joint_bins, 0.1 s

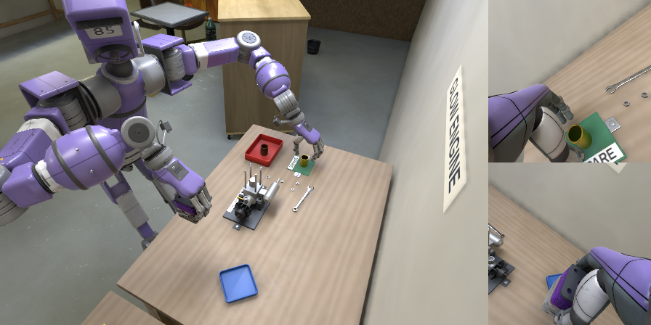R joints 117 54 -79 125 66 -82 61, 484 -136 227, 0 -1 -100, 98 17 -1, 50, tips 16 13 124, 21 78 125, 4 79 126, -12 79 122. L joints 119 73 -116 101 54 -43 57, 534 388 54, 0 0 -100, -98 -17 0, 50, tips 15 -14 125, 21 -79 126, 4 -80 125, -12 -80 122. Torso joints 442. Base. Camera 876 -425 796, -46 58 -68, 79 61 -1

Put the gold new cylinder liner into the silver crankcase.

128 128 128 128 128 128 128 94 127 128 127 128 128 128 128 128 128 128 128 128 126 127 128 127 126 130 130 133 128 128 128 128 128 128 128 128 128 128 128 128 128 128 128 128
